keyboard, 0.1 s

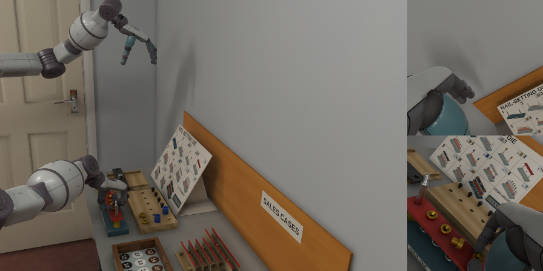R -308 816 1369, 4 100 3, 78 -5 63, 5, tips 27 40 133, 27 74 135, 9 56 79. L -279 300 1807, 0 100 0, -89 0 -45, 119, tips 22 14 152, 30 -130 154, 6 -130 154. Base. Camera 888, 2 34 94, 100 -5 0

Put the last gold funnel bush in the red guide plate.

R> d1 f3 w1 x5
